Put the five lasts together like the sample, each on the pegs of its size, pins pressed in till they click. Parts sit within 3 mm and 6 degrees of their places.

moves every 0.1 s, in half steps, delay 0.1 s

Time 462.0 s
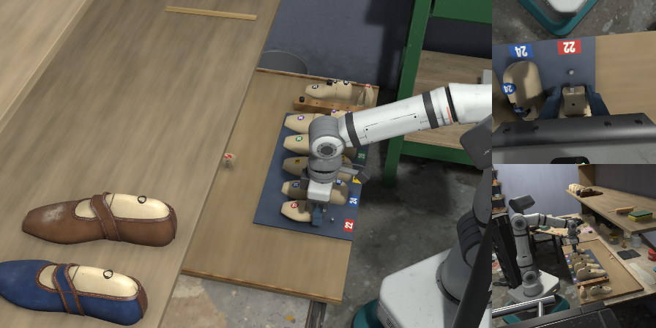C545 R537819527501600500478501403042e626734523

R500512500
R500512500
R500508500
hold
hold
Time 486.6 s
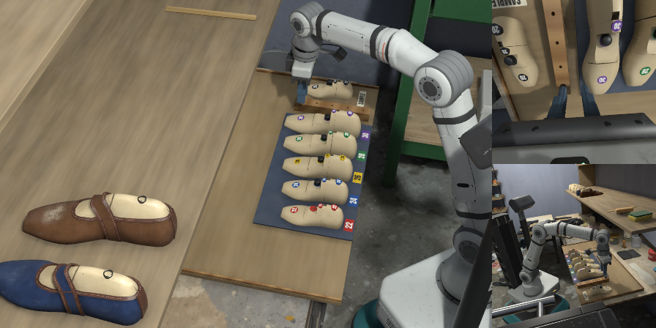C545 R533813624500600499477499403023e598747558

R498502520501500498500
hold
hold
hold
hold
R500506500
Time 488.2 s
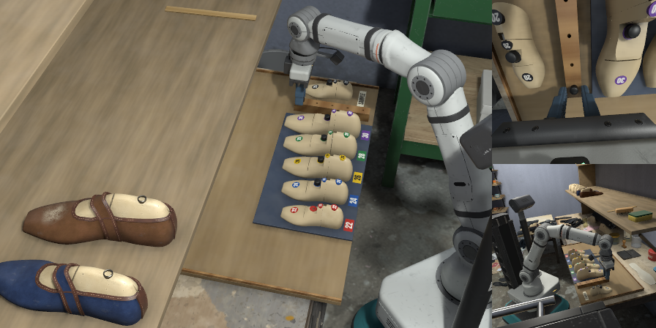C545 R532818627500600501477501403020e597749560

hold
hold
hold
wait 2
R500476500
R500450497
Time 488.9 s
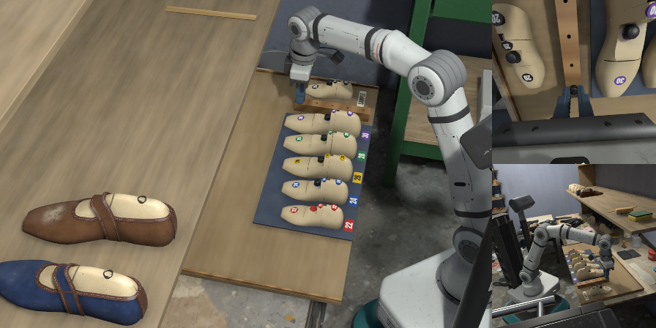C545 R533818627501600500477500403011e597748560

R501420487500500503500
R501410472
R506432439500500503500
R510472407
R511500390
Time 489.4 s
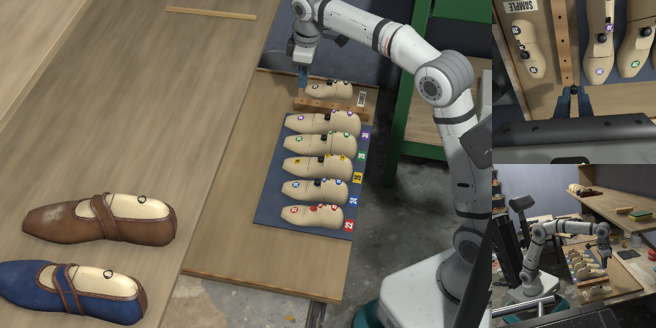C545 R533800617499600500477500403011e603743551

R508516388500500500500
R503516385
R497506385
R490492387
R484484388
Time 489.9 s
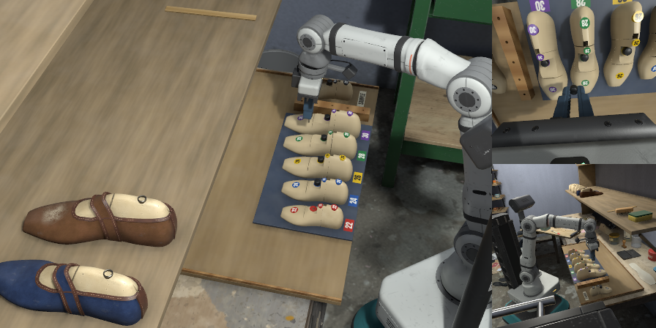C545 R534802588498600501477501403011e613737535

R483482386
R487488387
R494500386
R498508387
R503516385498500499500
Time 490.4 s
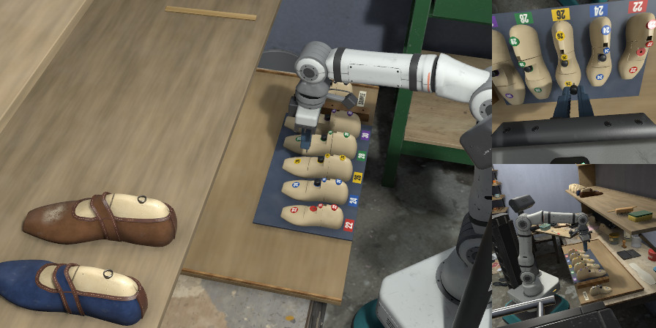C545 R531800558498600502477501403011e621735526

R506520388
R506522399497500497500
R507520413
R506516436498500499500
R504510456
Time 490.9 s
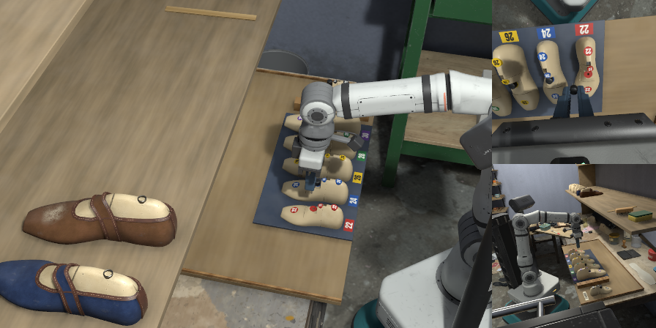C545 R533805532500600501477501403011e625734523

R501506477
hold
hold
hold
hold
R499504502
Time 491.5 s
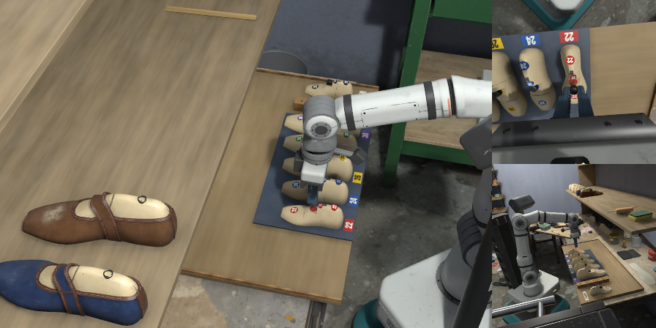C545 R533806528500600501477501403011e625734523

R499508502
R502512501
R502512501
R500508500
hold
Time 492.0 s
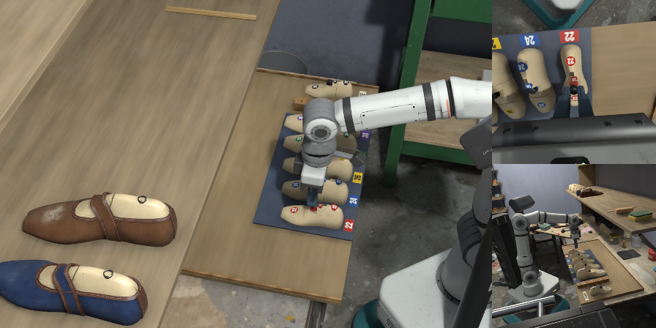C545 R533809528500600501477501403011e625734523

hold
hold
R502506501
R502512501
R502516501
R500518500
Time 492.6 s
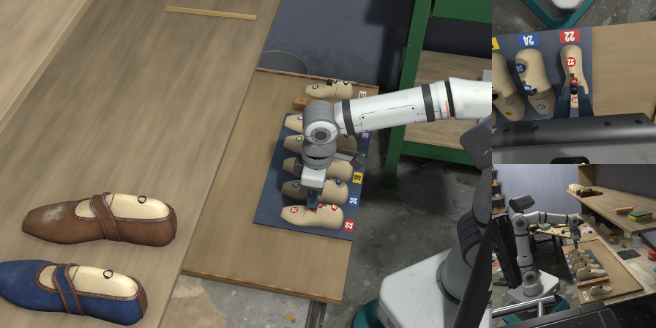C545 R533811528500600501477501403011e625734523

R500522500
R500522500
R500526500
R500532500
R500528500
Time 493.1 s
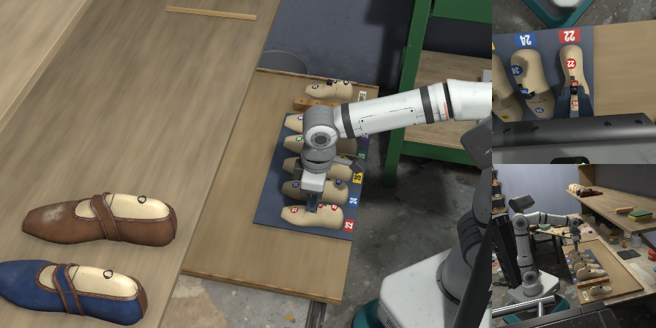C545 R533814528499600501477501403011e624734523

R500520500
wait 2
R500506500
R500496500500500500500
R500492500
hold
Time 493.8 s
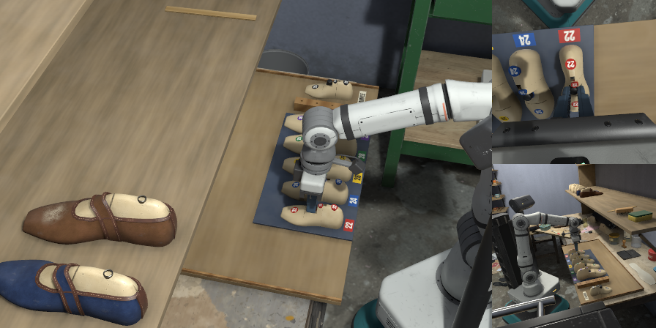C545 R533813528499600501477501403011e624734523

hold
hold
R500502500
R500506500500500500510
hold
hold
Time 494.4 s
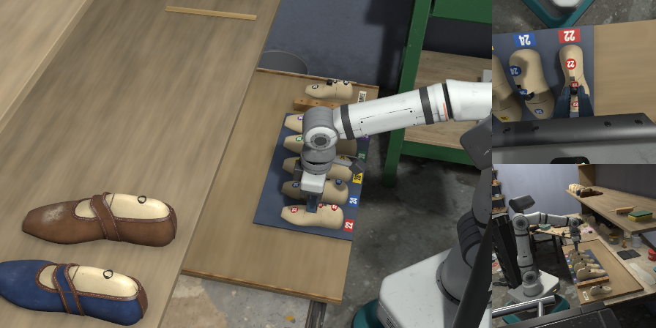C545 R533814528500600501477501403015e624734523

hold
R500496500
R502482501
R507464501
R523444504
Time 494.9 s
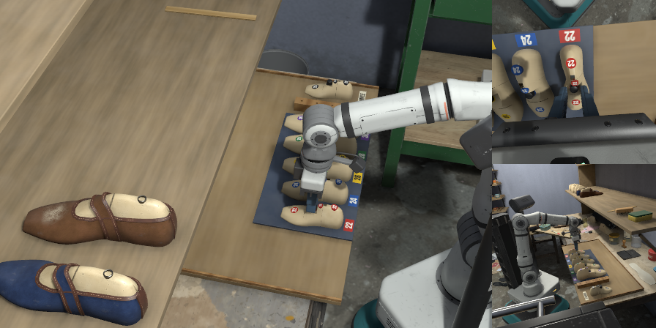C545 R533810528499600501477501403021e625734523

R537432506500500500540
R550428510500500500540
R557434510500500497540
R557444510500500497540
R549456508500500500540
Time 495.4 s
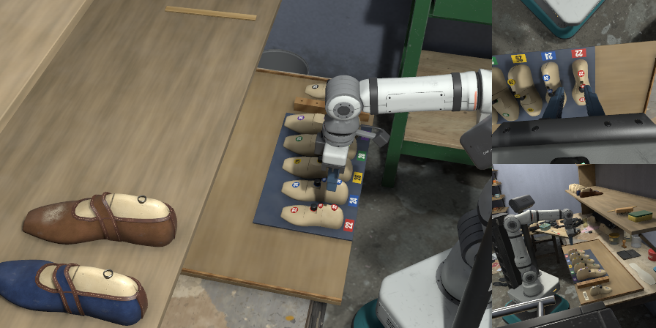C545 R546793531500600501477501403042e639734522

R537470506500500500540
R523482504501500498540
R510492504501500498540
R504498501500500500540
R500500500498500499532
